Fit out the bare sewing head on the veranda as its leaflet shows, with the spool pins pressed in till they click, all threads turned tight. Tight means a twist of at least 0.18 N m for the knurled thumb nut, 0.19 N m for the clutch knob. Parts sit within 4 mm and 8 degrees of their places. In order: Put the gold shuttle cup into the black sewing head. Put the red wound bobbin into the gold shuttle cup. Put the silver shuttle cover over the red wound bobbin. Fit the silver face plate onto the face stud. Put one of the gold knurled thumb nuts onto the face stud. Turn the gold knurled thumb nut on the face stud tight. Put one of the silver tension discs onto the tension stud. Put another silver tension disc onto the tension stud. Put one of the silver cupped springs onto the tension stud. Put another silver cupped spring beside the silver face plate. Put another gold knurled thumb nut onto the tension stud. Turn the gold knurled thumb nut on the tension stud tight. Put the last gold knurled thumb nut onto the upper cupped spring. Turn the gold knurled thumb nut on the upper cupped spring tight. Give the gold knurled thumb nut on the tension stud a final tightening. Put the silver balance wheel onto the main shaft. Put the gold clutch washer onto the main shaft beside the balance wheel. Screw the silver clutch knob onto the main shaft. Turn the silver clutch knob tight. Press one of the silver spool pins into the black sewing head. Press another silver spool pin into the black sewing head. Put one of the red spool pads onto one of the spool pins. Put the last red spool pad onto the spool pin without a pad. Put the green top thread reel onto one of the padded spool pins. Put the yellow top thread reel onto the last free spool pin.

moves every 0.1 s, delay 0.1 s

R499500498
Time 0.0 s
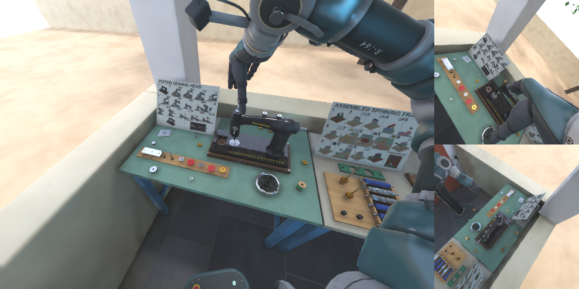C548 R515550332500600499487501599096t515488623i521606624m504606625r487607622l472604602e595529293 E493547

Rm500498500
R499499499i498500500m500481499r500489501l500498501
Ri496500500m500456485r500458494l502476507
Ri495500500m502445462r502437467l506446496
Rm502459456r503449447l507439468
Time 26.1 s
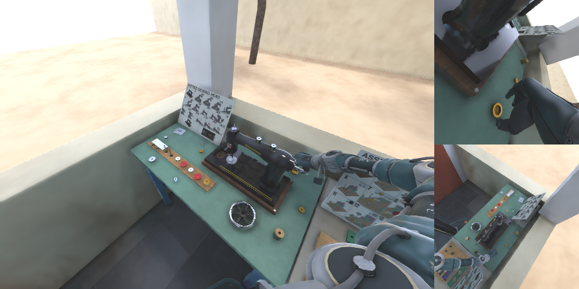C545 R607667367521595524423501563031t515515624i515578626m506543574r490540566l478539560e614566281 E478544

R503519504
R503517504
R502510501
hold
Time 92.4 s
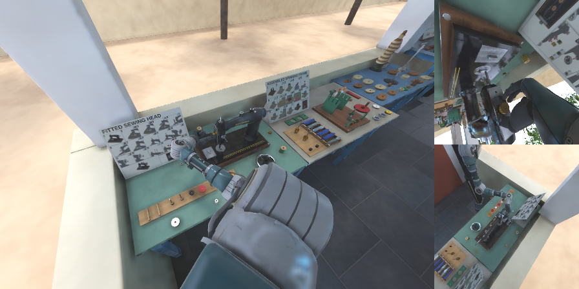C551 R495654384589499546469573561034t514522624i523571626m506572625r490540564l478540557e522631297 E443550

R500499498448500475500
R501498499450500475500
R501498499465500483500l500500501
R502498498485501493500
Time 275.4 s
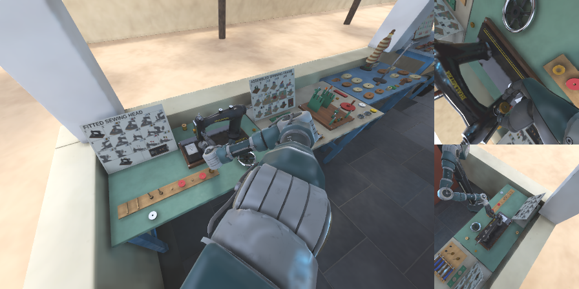C551 R488654381454501589541589520034t515522624i523571625m506571626r490540566l478539560e563587327 E443550

R500499499527500448500
R500499499527501448500
R500499498527501449500
R501499498527500449500
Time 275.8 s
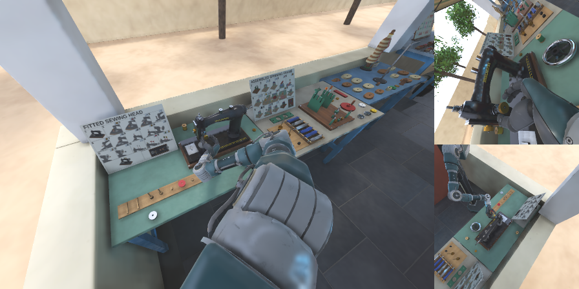C551 R488654381455502589588515545034t515522624i523571625m506571626r490540566l478539560e549604323 E443550

R501499499527500448500
R500499500526500449500
R499499499519500464500
R500499498509500484500
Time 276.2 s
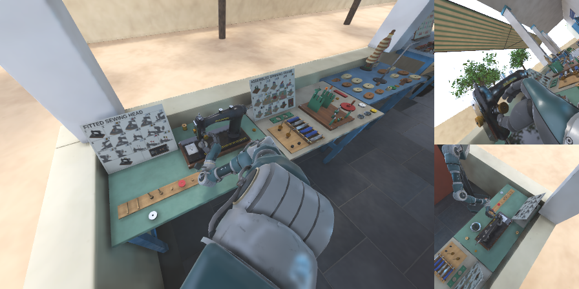C551 R488654381455502589574446539034t515522624i523571625m506571626r490540566l478539560e543608322 E443550

hold
R500499499
R500499499500500500500m500498499
Rt500504500i500496500m500494499
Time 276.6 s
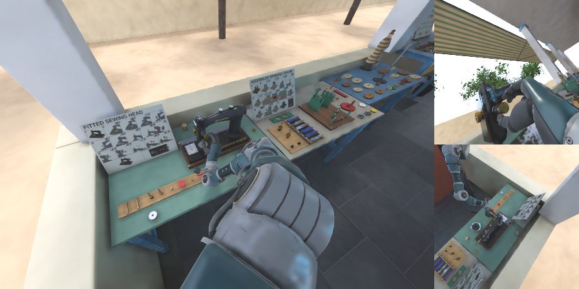C551 R487654381455501589566433534033t515522624i523571625m506571626r490540566l478539560e542609322 E443550

R501500499m500495500
R501500499495500510500t500504500i500496500m500496500
R501499499488500524500t500504500i500496500m500496500
R500498499482500537500i500496500m500495500
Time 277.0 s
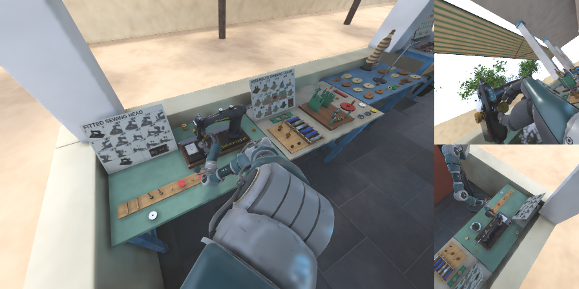C551 R488654381455501589572441537025t515526624i523567625m506566625r490540566l478539560e542609322 E443550

R501499499478500546500t500499500i500496500
R500499499475500550500i500496500m500498500
R501499499474500551500i500496500m500501500
R500499498474500551500t501504500i500501500m500499500
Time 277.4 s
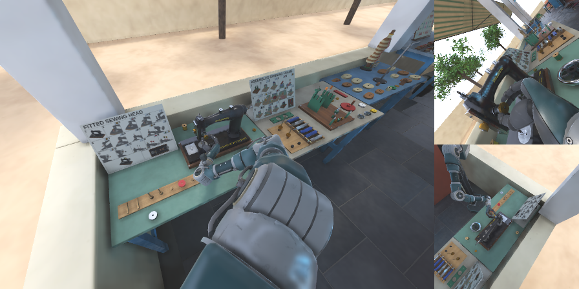C551 R488654381455501589589511545022t515525624i524562625m506562625r490540566l478539560e548605323 E443550

R500499498475500551500t501513497i499498499m500494498r500500498l501501498
R500499499475500551500t502520494i499494497m499491496r500500497
R501499500475500551500t502522493i499490497m499489495l501500497
R501499499475499549500r500500497l501500497
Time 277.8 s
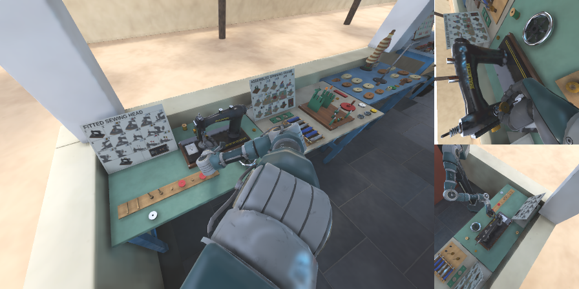C551 R488654382455500589546586522018t515529624i524562625m506562625r490540564l479539558e562589326 E443550

R501499499476499548500m500489496r500500497
R501498500479500543500t503520494i498491497r500500497l500500498
R501498500482500536500r500500497l500500498
R501498500485499532500
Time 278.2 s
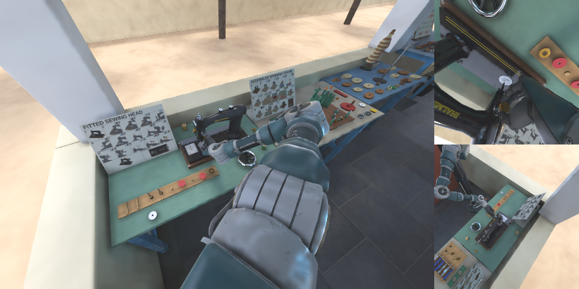C551 R488654381456501590492600495017t514529624i524561625m506562626r490540561l479539555e568576328 E443550

R501499500487499529500m499488495r500501497l500501498e511491495
R501499500490499522500
R501499499493499515500
R500499499494500512500r500501499l500501498
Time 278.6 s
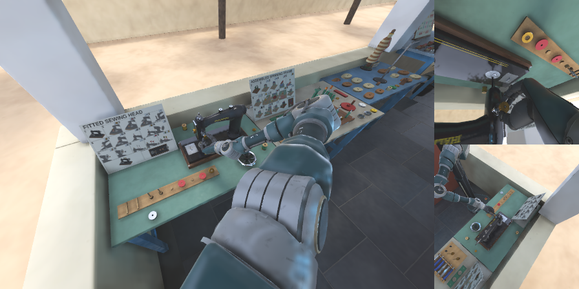C551 R488654381455501589455586476017t515530624i524562625m506562625r490541557l478540553e572571326 E443550

R500499499494500512500
R500499499495500512500
R500499499495500512500t501519494r500501499
R501499499495500512500e518538466
